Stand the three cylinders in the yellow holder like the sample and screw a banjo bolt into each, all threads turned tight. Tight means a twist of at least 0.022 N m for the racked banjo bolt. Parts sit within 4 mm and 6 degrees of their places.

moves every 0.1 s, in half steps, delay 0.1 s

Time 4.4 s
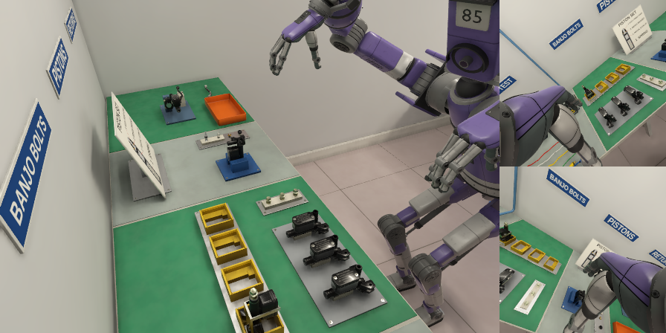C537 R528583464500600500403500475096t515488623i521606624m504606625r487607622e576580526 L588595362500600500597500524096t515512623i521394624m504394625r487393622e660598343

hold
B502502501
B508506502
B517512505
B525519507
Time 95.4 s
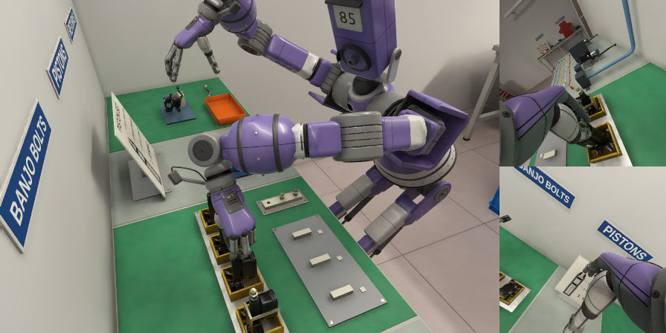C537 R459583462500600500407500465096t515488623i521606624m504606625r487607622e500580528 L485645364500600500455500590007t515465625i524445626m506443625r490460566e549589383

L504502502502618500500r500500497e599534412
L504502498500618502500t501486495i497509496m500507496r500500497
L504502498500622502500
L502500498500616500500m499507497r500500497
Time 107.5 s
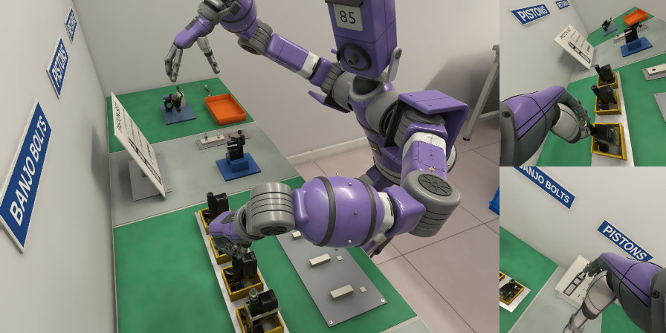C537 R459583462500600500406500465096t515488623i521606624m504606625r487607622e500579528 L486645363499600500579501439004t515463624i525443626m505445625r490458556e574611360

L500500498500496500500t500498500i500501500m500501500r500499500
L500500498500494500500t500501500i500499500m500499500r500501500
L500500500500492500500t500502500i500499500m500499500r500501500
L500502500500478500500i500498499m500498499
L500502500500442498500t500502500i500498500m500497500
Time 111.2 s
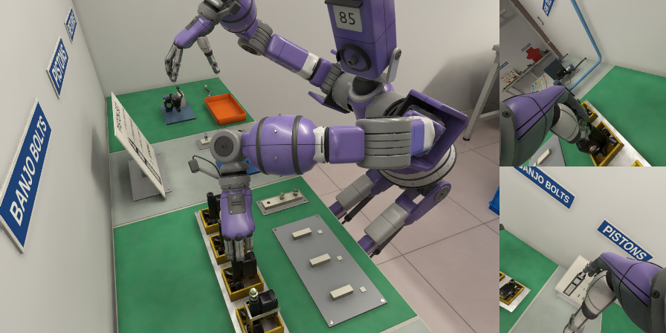C537 R459584462500600500406500465096t515488623i521606624m504606625r487607622e500580528 L486645364500600500499500600005t515462624i524441625m506444624r490460562e556588376

L502500496500618502500t501488496i498508497r500500497
L504500496500620500500
L502502498500614500500m500503498r500499497e579534461
L502502498502604500500
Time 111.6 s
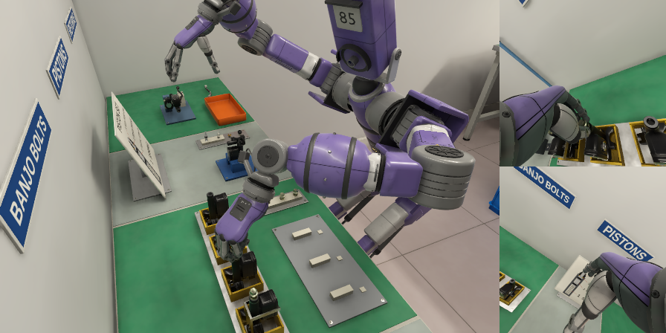C537 R459583462500600500406500465096t515488623i521606624m504606625r487607622e500580528 L486645364500600500577500564004t515462624i524441625m506445624r490460559e577596361

L500502496502600500500
L500502496502596502500r500499499
L500502496502594500500
L498500496502596500500
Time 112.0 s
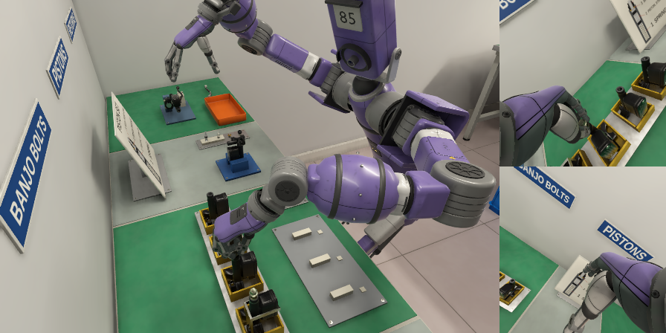C537 R459583462500600500406500465096t515488623i521606624m504606625r487607622e500580528 L486645363500600499600500497004t515462624i524441625m506445624r490458557e585603357

Re500502500 L496500498502600500500t500488496m500503499r500499499e439546513
L498502498502580502500
L500504500502542500500
hold
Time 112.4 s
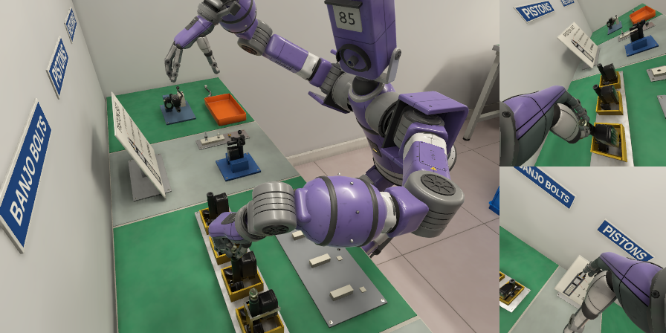C537 R459584462500600500406500465096t515488623i521606624m504606625r487607622e500580528 L486645363499600501582501442004t515462624i524441625m505445624r490457556e575610359

Lt500491497m501502500
Lt500493498i499506498m501501500
hold
Lt500494499i499505499m500501500
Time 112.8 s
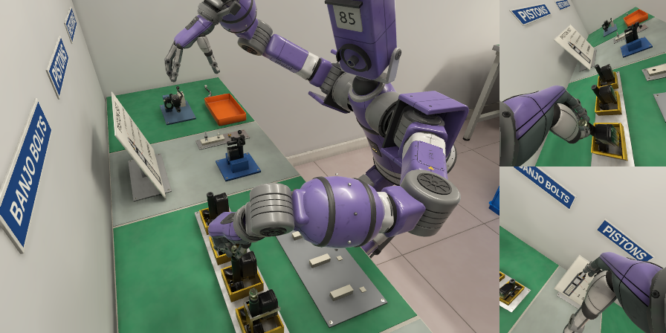C537 R459583462500600500406500465096t515488623i521606624m504606625r487607622e500580528 L486645363500600501579501439005t514462624i524441625m506445624r490457556e574610360

L502502500500498500500t500498499i499502499
L502502500500496500500t500500499i500499500m500499500
L500502500500494500500t500501500i500499500
L500502500500494500500t500501500i500498500m500497500
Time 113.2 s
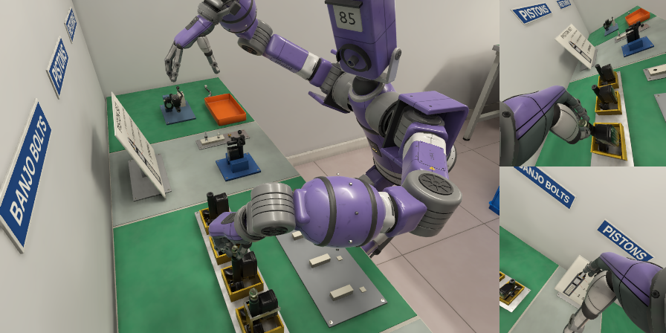C537 R459583462500600500406500465096t515488623i521606624m504606625r487607622e500580528 L486645363500600500580501440006t514463624i524440625m506444624r490457556e574610360

L500500500500494500500t500502500i500498500m500497500
L500500500500486500500t500506500i500494500m500493501r500501502
L502500500498454498500m500492501r500501505
L502500502500420498500t501505500i500497500r500501505
